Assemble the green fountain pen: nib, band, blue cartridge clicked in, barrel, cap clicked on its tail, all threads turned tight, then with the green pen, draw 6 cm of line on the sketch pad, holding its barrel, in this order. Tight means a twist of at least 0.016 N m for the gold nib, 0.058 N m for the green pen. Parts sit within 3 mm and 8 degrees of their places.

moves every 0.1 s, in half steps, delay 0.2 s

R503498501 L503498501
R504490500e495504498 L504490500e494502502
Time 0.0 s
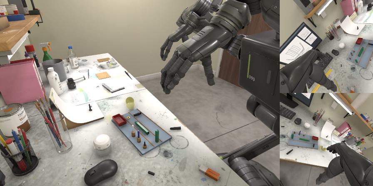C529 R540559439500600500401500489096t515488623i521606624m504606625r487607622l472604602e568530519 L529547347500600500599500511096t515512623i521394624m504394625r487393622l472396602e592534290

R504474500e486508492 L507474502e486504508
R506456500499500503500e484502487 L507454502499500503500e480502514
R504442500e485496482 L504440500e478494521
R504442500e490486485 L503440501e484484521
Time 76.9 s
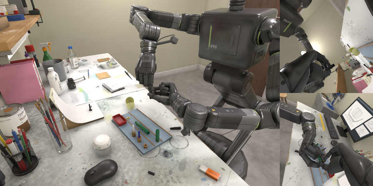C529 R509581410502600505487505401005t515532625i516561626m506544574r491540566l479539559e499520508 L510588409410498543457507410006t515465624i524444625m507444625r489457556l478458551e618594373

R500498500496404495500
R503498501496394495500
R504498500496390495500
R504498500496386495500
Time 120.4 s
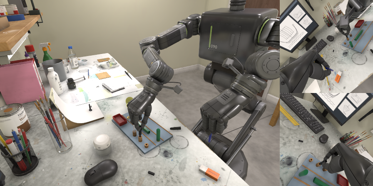C529 R497607378493600496420492441000t513536624i516556625m506544565r490542557l478541552e511556474 L549587347500600500597500525000t515465625i516447626m507456568r490459561l478460555e649521346

R496502501500528500500
R503502501
hold
hold
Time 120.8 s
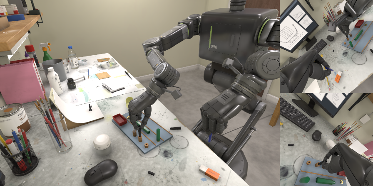C529 R496607378493600498407492464000t513536624i516556625m506544565r490542557l478541552e516557468 L549587347500600500597500525000t515465625i516447626m507456568r490459561l478460555e649521346

hold
R498502501502484499500
R497502499502466499500
R498502501500456500500
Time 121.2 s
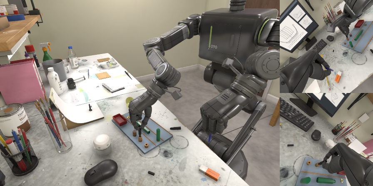C529 R496607378492600498407492465000t513536624i516556625m506544565r490542557l478541552e516557468 L549587347500600500597500525000t515465625i516447626m507456568r490459561l478460555e649521346

R503502501500454500500t504507498
R505502502500454500500e477496534
R506502504500452500500
R501502508500454500500
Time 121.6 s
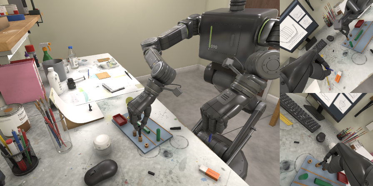C529 R496607378493600497417492444000t515536624i516556625m506544565r490542557l478541552e512557473 L549587347500600500597500525000t515465625i516447626m507456568r490459561l478460555e649521346

R497502510499454498500
R495502508499454498500
R493502505500456500500
R497502503500470500500t499507498
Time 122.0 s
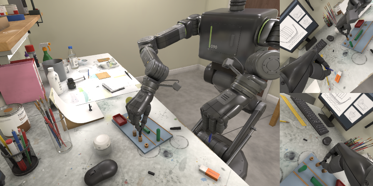C529 R497607378494600495437493423000t517536624i516556625m506544565r490542557l478541552e508556479 L549587347500600500597500525000t515465625i516447626m507456568r490459561l478460555e649521345

R500502500
hold
hold
hold
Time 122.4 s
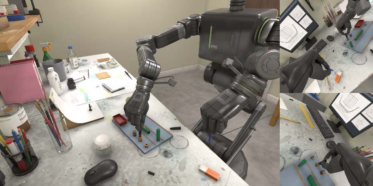C529 R496607378496600494454493412000t518536624i516556625m506544565r490542557l478541552e507556482 L549587347500600500597500525000t515465625i516447626m507456568r490459561l478460555e649521346

R501498504t498507498
R501492504
R500486504
R499480503t499506498i501494498
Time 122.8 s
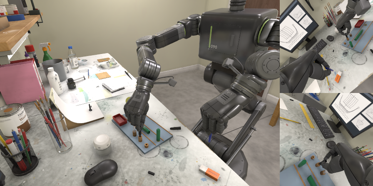C529 R496607378496600494454493412000t517536624i516556625m506544565r490542557l478541552e507556482 L549587347500600500597500525000t515465625i516447626m507456568r490459561l478460555e649521346

R499476503r499500501e497484499
R501476502e497482499
R501478502t501504499i501496499m500500501l500500501
R501480504m500500502r500499502
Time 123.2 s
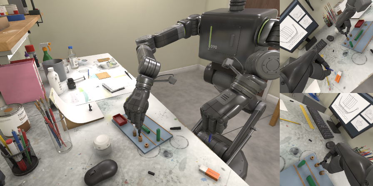C529 R496605378496600494454493412000t515536624i516556625m506544565r490542557l478541552e506555482 L549587347500600500597500525000t515465625i516447626m507456568r490459561l478460555e649521346

Rl501499502
Rm500500502
hold
hold
